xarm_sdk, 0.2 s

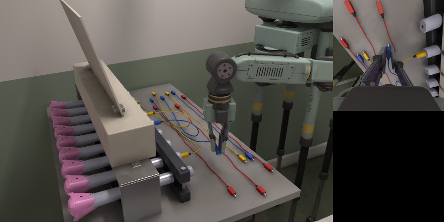R 693 200 91, 0 0 -100, 84 -54 0, 12. Base. Camera 1235 771 600, -48 -75 -45, -83 56 -4
arm.set_servo_cartesian([692.7, 200.2, 90.5, -180.0, -0.2, 57.4])
arm.set_gripper_position(85)
base.move(0.0, 0.0, 0.0)

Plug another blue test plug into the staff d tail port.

arm.set_servo_cartesian([683.9, 172.5, 102.5, -180.0, -0.2, 47.9])
arm.set_gripper_position(1)
base.move(0.2, 0.0, 0.0)
